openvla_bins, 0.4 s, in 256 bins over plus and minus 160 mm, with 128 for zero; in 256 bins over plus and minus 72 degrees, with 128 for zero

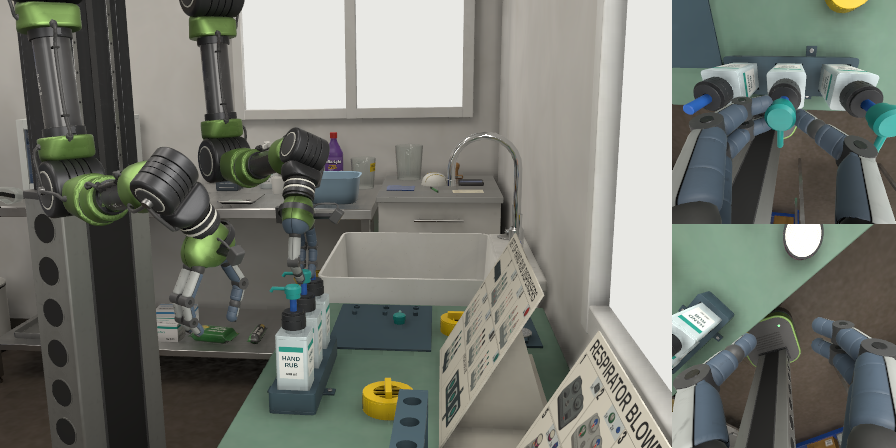R -191 147 1123, 2 98 20, -68 16 -72, 56, tips 0 -37 145, 12 36 146, -12 36 147. L -64 95 1376, 5 96 27, -22 28 -93, 18, tips 0 17 143, 12 -19 145, -12 -18 145. Base. Camera 592, -2 -98 -20

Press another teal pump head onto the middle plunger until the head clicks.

129 128 128 128 128 128 114 128 128 128 128 128 128 128 128 128 129 114 123 128 128 128 7 128 128 128 128 128 128 128 128 128 128 128 128
